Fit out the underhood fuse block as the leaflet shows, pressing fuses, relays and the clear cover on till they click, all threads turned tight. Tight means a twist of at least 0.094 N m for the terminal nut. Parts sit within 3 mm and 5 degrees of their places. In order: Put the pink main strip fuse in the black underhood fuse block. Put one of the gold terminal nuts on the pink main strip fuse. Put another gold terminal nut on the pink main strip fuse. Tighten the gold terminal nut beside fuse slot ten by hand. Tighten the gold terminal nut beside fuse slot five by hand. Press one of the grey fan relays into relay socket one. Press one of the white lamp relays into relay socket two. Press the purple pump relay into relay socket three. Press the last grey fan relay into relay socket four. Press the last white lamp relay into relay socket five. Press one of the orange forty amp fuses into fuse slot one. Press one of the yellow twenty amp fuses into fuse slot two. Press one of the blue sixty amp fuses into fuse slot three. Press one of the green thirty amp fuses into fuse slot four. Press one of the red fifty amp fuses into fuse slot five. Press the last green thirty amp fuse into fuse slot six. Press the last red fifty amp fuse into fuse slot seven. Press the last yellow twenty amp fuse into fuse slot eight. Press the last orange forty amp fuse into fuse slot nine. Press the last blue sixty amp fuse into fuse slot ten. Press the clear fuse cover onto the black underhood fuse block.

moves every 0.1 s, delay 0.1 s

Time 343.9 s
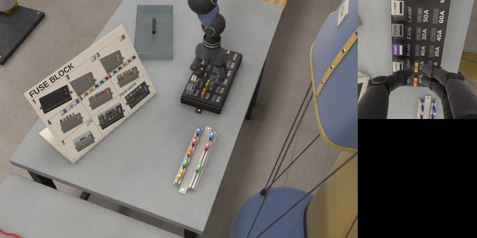C555 R529790499500600499593500464019t500478677i515521678m485520678e540653593

R501500457501499500500
R501504449e453512456
R502506443e452515449
R502505441e456516447
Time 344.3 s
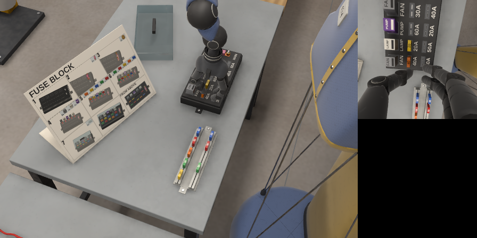C555 R529790481500600500594500465021t500477677i515521678m485521678e522657577

R502505443e462516448
R503505447500499500500e468516448
R502504455e475511458
R502503465e483508468
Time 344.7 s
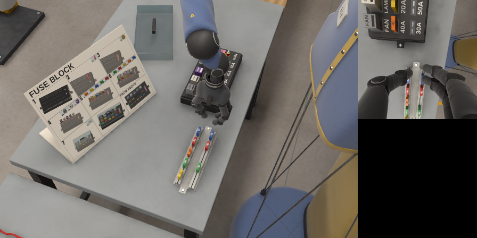C555 R529793456500600500594500465021t500477677i515521678m485521678e503665550

R502502475
R501501484
R501499492499500500500
R501499497
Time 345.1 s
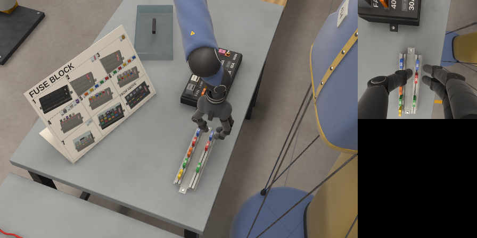C555 R529795445500600501594500466021t500477677i515521678m485521678e497668537

hold
hold
hold
R501501501
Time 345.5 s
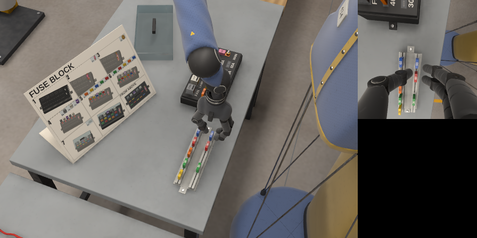C555 R529795444500600500594499466021t500477677i515521678m485521678e497668538

R502505503
R503510505
R503513506500501500500
R502514505
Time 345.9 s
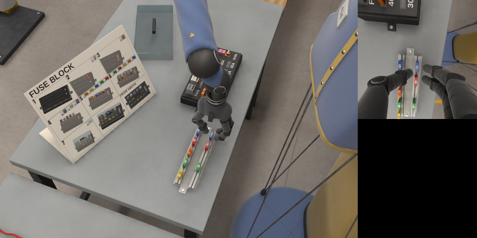C555 R530798446501600500594499465021t500477677i515521678m485521678e498670539

R502514502t500503500i500497500m500497500
R501511500t500503499i500497499m500498499
R501506499t500502500m500497500
R501502499t500504499i500497499m500498499
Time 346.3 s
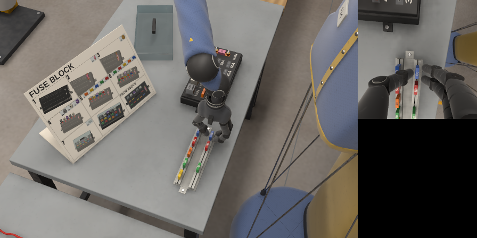C555 R530804448501600500594499465017t500480676i515519678m485519678e500675541

Rt500500501i500499500m500499500
hold
Rt500503501i500497501m500498501
Rt500505500i500496501m500497501
Rt500506499i500495500m500496500
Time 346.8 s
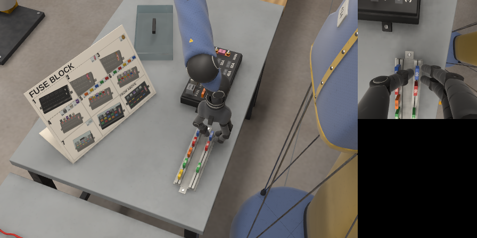C555 R530804448501600500594499465014t500481677i515518678m485518678e501675542

Rt500506500i500494500m500495500
Rt500503500i500494500m500495500
Rt500501500i500498500m500499500
Rt500505497i500496497m500497498
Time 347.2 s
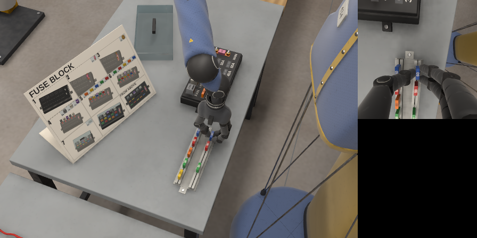C555 R530804448501600500594499465006t500486678i515513679m485514679e501675542

R501500499t500510495i500493496m500494497
Rt500513494i500491496m500492497
Rm500492497
hold
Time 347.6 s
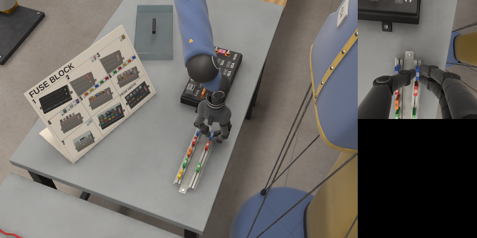C555 R530805448501600500594499465004t500487676i515513678m485514678e501675542

hold
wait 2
R501496499t500510496i500492497m500494498
R501492499t500508497i500493498m500495498
R501488499t500507497i500494498
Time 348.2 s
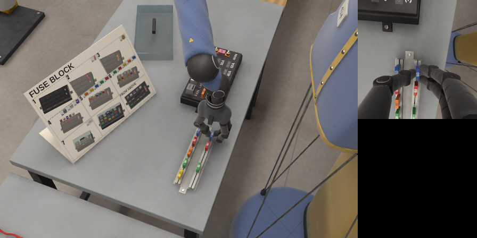C555 R530804448501600500594499465004t500487676i515513678m485514678e501675542

R501484499i500495498m500496498e497485502
R501479499t500506498e496481500
R500474499m500496499e498482503
R500472503e501480509
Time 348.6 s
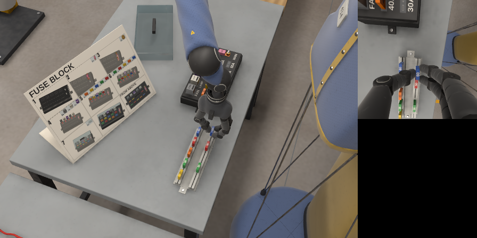C555 R530796448500600500594499465004t500486677i515513678m485514678e499669541

R497471509i500496499m500496499
R495473517t500505498
R492477525501501500500
R491483536
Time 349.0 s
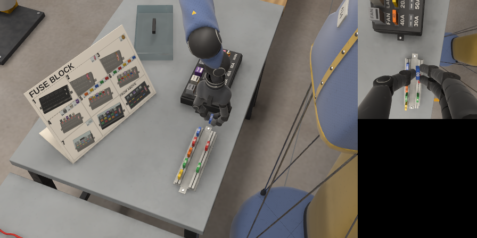C555 R528784454500600499594500465005t500486677i515513679m485514678e500659548

R489488545e534481553
R492493551e542484558
R496497555500501500500e550488559
R503499556e555491557
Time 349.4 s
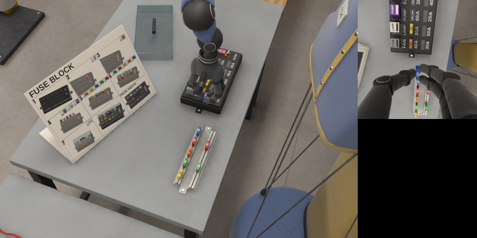C555 R524780475501600500593499464005t500486677i515513679m485514678e514651569

R508499555e558492554
R513502551501501500500
R515506546
R515512538
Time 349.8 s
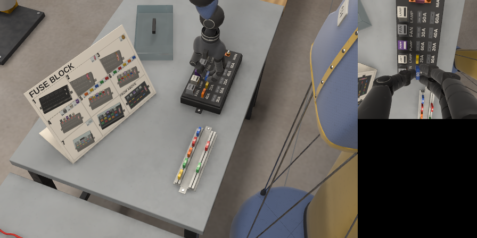C555 R528781499500600500593499463005t500486677i515513679m485514678e538648592

R513517529
R509518519
R506516511e516506509
R503513504e509506505
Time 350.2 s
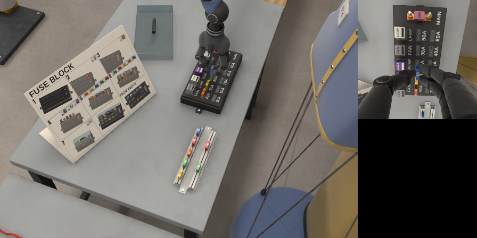C555 R533789511501600500593499463005t500486677i515513679m485514678e554651602

R501510501e504504502
R501505499e504502503
hold
hold
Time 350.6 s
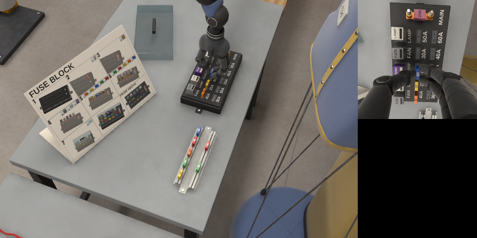C555 R533793512501600500593500462005t500486677i515513679m485514678e555653603

hold
Rt500508497i500493498m500494498
Rt500511495i500491496m500491496
hold
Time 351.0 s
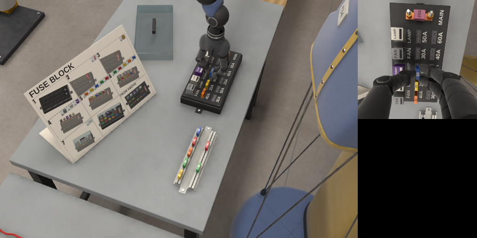C555 R533793512500600500593500462004t500487677i515513679m485514678e555653603

Rt500512495i500490496
Rm500491497
hold
R501499499500501500500
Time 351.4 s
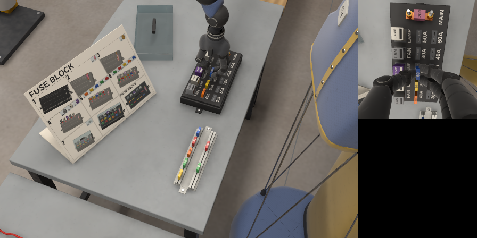C555 R533793512500600500593500462004t500487676i515512678m485514678e555653603

R501501498500503500500
R501502498500504500500
R501503498
R501504498
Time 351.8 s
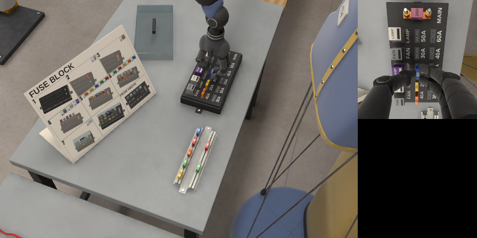C555 R533794512501600500591499459003t500487676i515512678m485514678e555654603

R501504499500500501500
R501504499
hold
hold
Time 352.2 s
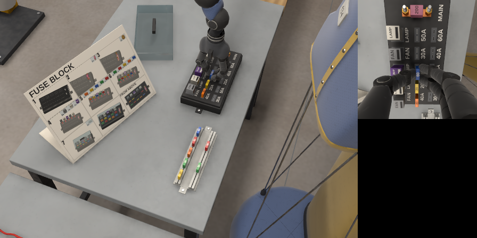C555 R533796512500600500591500459003t500487676i515512678m485514678e555655602

hold
R500506499t500517492i500486494m500487494
R499511499t500520490i500484493m500484493
R500511500t500520490
R501510500t500520490i500484493
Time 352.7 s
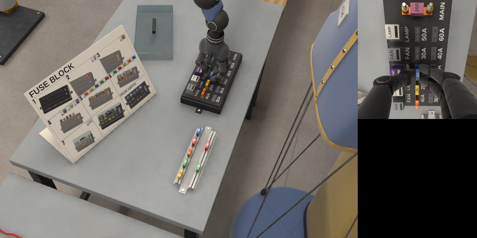C555 R532797512500600500591500459002t500488676i515512678m485513677e555656602

hold
hold
R501501499
R501497499
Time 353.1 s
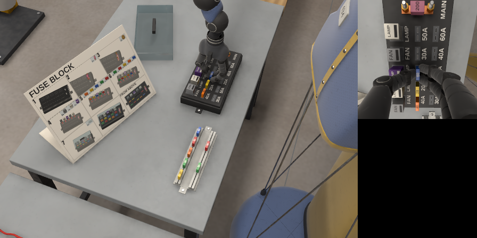C555 R532798512500600500591500459002t500488676i515512677m485513677e555657602

R501496499
hold
hold
R501498499t500511496i500492497m500492497
R501499499t500501500i500499500m500499500
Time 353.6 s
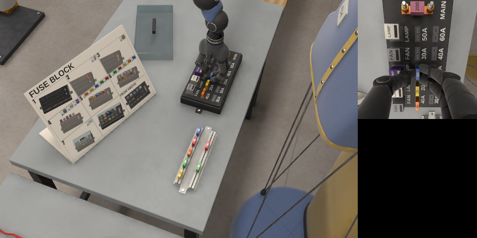C555 R532798512500600500591500459003t500487676i515512678m485513677e555657602

Rt500499500i500501500m500502500
Rt500498500i500503500m500503500
Rt500498499
R501498499
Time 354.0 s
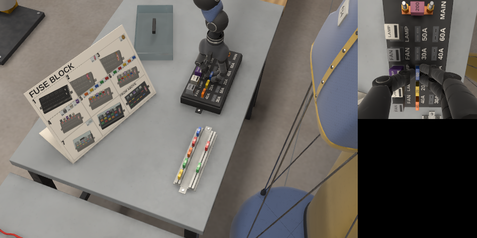C555 R532798512500600500591500459007t500485676i515514678m485516678e555657602

R501495499m500499500e502496501
R500492499e502493502
R500488499t500499500i500501500m500499500
R501485498t500495500i500505500m500504500
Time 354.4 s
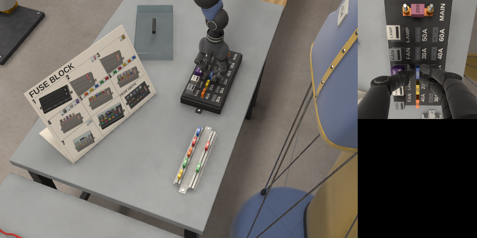C555 R532796512500600500591500459009t500484676i515515678m485516678e555655602

R501484494t500494500i500506500m500505500
R499486489
R498489479
R496493469
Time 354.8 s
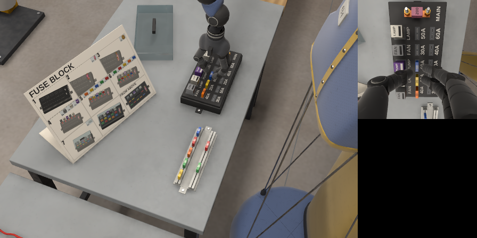C555 R532790509500600500591500459020t500478676i515521678m485520678e554653602

R494498458500499499500m500501500e457505472
R493501449500498500500e448507462
R492502444e447511456
R492502441500499500500t500499501e449513452
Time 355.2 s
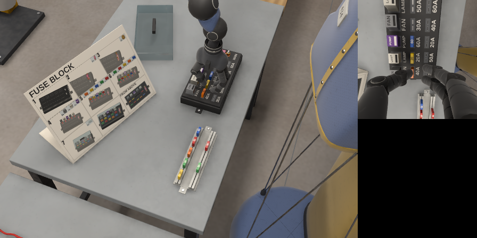C555 R529790490500600500592500460021t500478676i515521678m485521678e534655588

R493503441e452514447
R492503439500499500500e454512444
R492503438500498500500e458512441
R492503437e463512441
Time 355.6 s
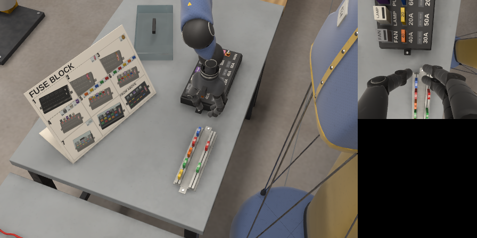C555 R525791463500600500592500461022t500477677i515521678m485521678e510661562

R491503436500499500500e468513441
R491503436500498500500e472511441
R492502440e478510444
R493502445499499501500e484509450
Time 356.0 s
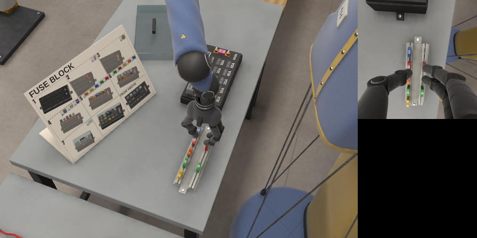C555 R520793435501600500593500464022t500477677i515521678m485521678e494666533

R495502453499499501500e488506459
R496501462e492506468
R497500474
R498500484
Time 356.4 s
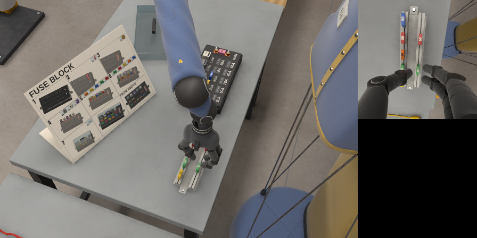C555 R518795416500600500594500465022t500477677i515521678m485521678e488669512

R499500492
R501499497500499500500
hold
R501499499
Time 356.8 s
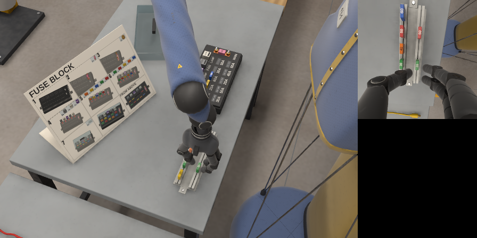C555 R517795414500600500594500465022t500477677i515521678m485521678e487670508

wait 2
R501502500
R502505502
R502510503
R502513504500501500500
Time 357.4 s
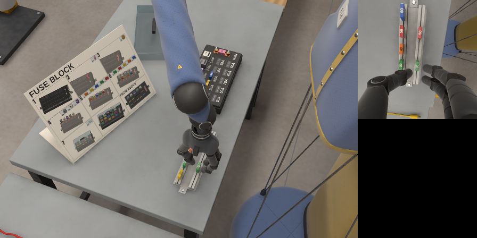C555 R517796414500600500594500466022t500477677i515521678m485521678e488671508

R502514503
R501514501t500503500i500497500m500497500
R501511500t500504499i500498500m500499500
R501506499t500503500i500497500m500498500
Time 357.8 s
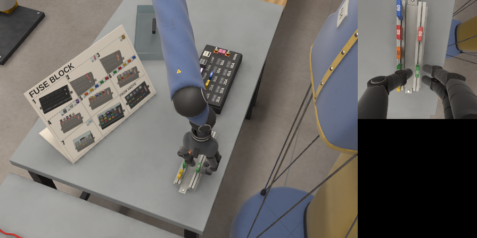C555 R518803416500600500594500465021t500477677i515521678m485521678e489676510

R501502499t500504499m500498500
Rt500507498i500495499m500495499
Rt500499500i500499500m500499500
Rt500502501i500497501m500497501
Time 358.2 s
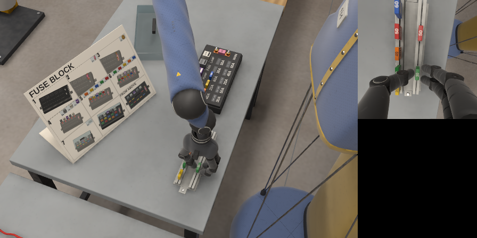C555 R518805416500600500594500465013t500483676i515518678m485518678e490677510

Rt500502502i500496501m500497501
Rt500504500i500495500m500496500
Rt500505500i500494500m500494500
Rt500501500i500498500m500498500
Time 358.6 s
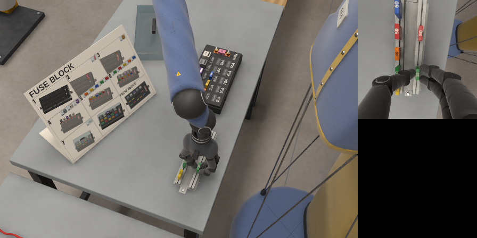C555 R518805416500600500594500465007t500485677i515514679m485515678e490677510

Rt500505498i500496498m500497498
Rt500510496i500493497m500494497
Rt500513494i500491496m500491496
Ri500491496
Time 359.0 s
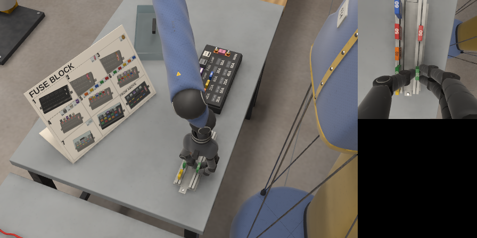C555 R518805416500600500594500465005t500486677i515513678m485514678e490677510

Ri500490496
hold
hold
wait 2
R501496499t500509496i500492497m500492497
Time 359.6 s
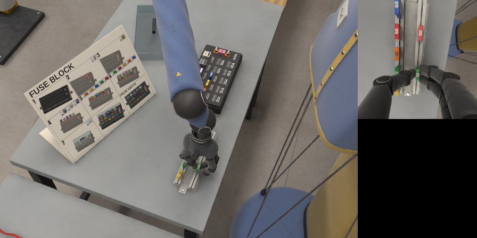C555 R518805416500600500594500465004t500487676i515512678m485514678e490677510

R501492499t500508497i500493497m500493498
R501488499t500507497m500494498
R501485499i500494498
R502481501t500506498e497484504
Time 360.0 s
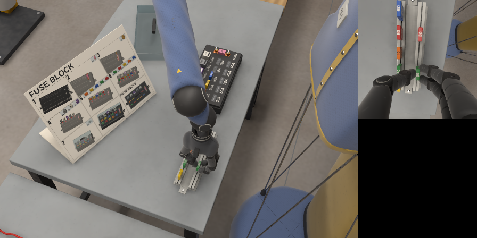C555 R518801416500600500594500465004t500486677i515513678m485514678e489675510

R503477505i500495498m500495498
R505477513
R508481522t500506498
R511484532
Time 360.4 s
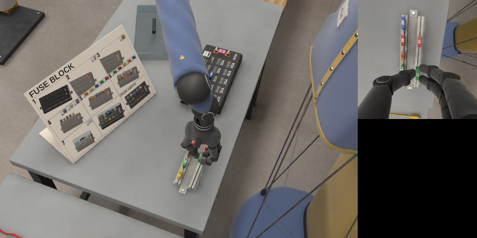C555 R519792420500600500594500465005t500486677i515513678m485514678e488668513

R514488541500501500500
R517493550m500496499e518490553
R518497556
R519499557
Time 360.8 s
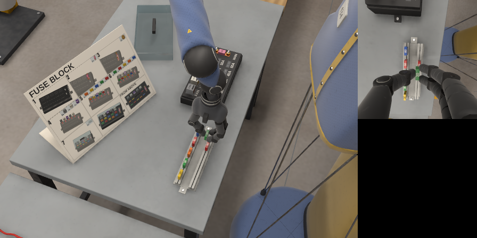C555 R525787441500600499593500464005t500486677i515513678m485514678e494663532

R520500558501501499500i500496498m500495498
R519499557e539492564
R518499555501501500500
R517499552e545488558
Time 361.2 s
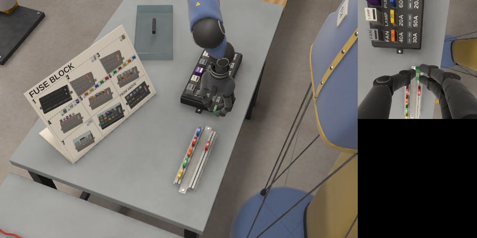C555 R534787467500600499593500463005t500486677i515513678m485514678e508661560

R518499551e548485555
R516499550e555487556
R516499549500501500500e562489554
R514499549
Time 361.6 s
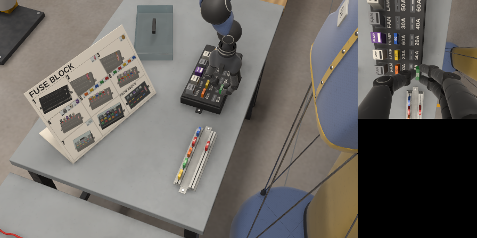C555 R541787490500600499593500462005t500486677i515513678m485514678e530656584

R510499549501501500500
R505499548
R498502542501501500500e564499533
R492505535e556509524
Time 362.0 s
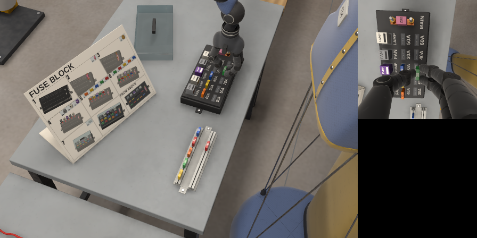C555 R544788512500600499592500461005t500486677i515513678m485514678e558652605

R489507526501501500500
R487507517
R487506508
R492505501
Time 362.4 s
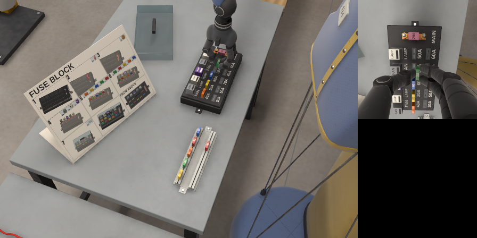C555 R539791523500600500592500460005t500486677i515513678m485514678e573654611

R497502498500500500500
R500500499
hold
hold
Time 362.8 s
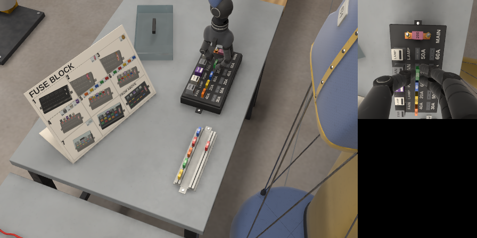C555 R537793523500600500592500460005t500486677i515513678m485514678e572655610

hold
Ri500494498m500494498
Rt500510496i500491497m500492497
Rt500512495i500490497m500490496
hold
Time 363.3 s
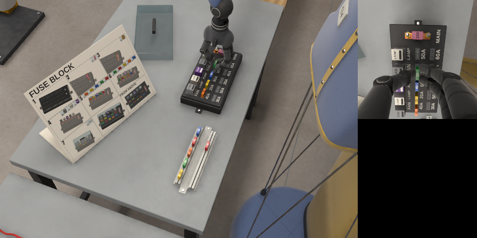C555 R537793523500600500592500460004t500486677i515513678m485514678e572655610

hold
R501500498500498500500
R501501497500496500500
R501503498
